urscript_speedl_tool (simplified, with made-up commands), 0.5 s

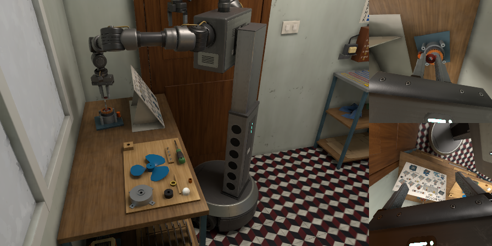R -44 309 1590, 1 100 0, 70 -1 -71, 110. L -454 639 1363, 0 100 0, -100 0 3, 22. Base. Camera 842, -1 52 86, 100 2 0

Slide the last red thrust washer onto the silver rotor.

right: speedl(in_tool([0.000, 0.000, 0.000, 0.00, 0.00, 0.00]), a=5)
right: rq_move(0)
left: speedl(in_tool([-0.081, 0.046, 0.037, 0.00, 0.00, 0.00]), a=5)
left: rq_move(211)
set_base([0.000, 0.000, 0.000])
